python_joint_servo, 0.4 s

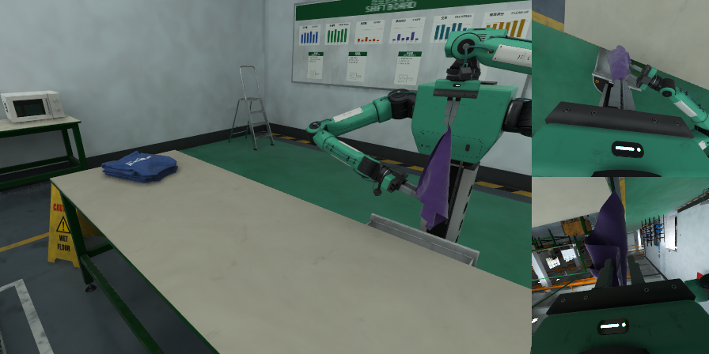R joints 59 48 -87 118 128 -18 -69, 459 11 995, 3 97 -24, -100 4 1, 28. L joints 115 27 -85 100 115 -101 -93, 507 64 1274, 0 0 -100, 17 -99 0, 2. Torso joints 688. Base. Camera 1565 293 1459, -68 -64 -37, -69 73 0
right.servo_j([1.033, 0.831, -1.510, 2.059, 2.241, -0.306, -1.198])
right.gripper.move(0.028)
left.servo_j([2.008, 0.463, -1.490, 1.744, 2.009, -1.769, -1.630])
left.gripper.move(0.002)
torso.move(0.688)
base.move(0.000, 0.000, 0.000)

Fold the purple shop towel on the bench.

right.servo_j([1.044, 0.823, -1.524, 2.057, 2.230, -0.297, -1.184])
left.servo_j([2.008, 0.464, -1.489, 1.744, 2.009, -1.769, -1.632])
left.gripper.move(0.000)
